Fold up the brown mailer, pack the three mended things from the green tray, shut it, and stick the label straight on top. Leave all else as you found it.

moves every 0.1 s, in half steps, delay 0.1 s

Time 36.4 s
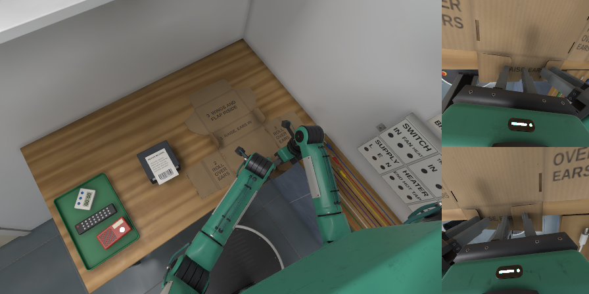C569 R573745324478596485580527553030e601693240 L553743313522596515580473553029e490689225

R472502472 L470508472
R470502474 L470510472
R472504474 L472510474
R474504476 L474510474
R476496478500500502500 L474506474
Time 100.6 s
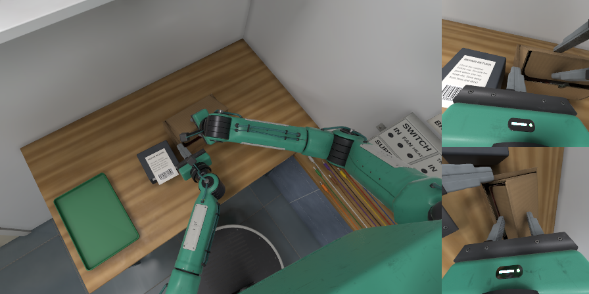C569 R495722350470585542449448569057e603670313 L478725334446537576582500558000e484693202

R509506487481500486513
R511504483472500480500
R511506481470500478504 L502504494
R511512481470500478500 L507498481
R509516483472498480500 L512492469498500500500
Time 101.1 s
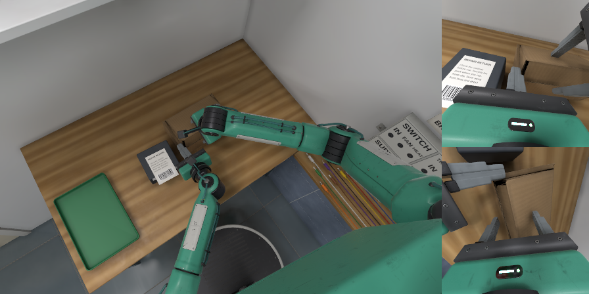C569 R498725347485597521443474578074e596667316 L478725333446537576582500558000e485693201

R507518487481500486500 L515486463496502506500
R505520492489500491500 L515482463493506515500
R504520494491500493500 L515486461486512527500
R502516496492500495500 L517492463481518536510
R500512498 L517494463479520542507
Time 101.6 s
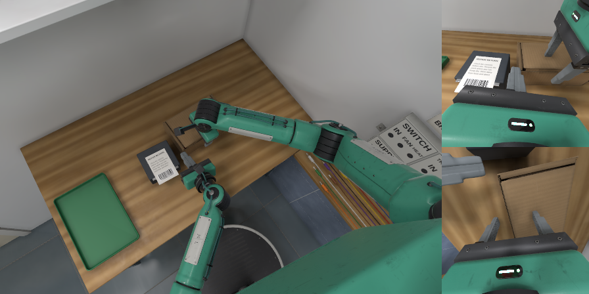C569 R499729345494599509441489580074e591667316 L482722323446535577584521550010e483694192

R500510498 L517494463479520542500e470498478
R500508498 L517498461479520542505
R500504498 L515500461479518544508
L513500461479518544500
L507500461479516544504
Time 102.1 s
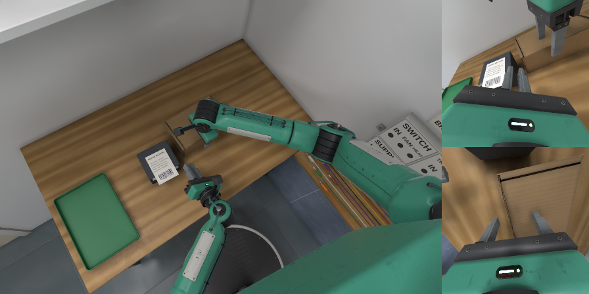C569 R499731345494599509441489580074e591667316 L486722313447529580574562527012e476693185

L503502460479516544500
L497504460479516544505
L491504461479514544500
L485506463479514544504
L479506466482514546500e457490483
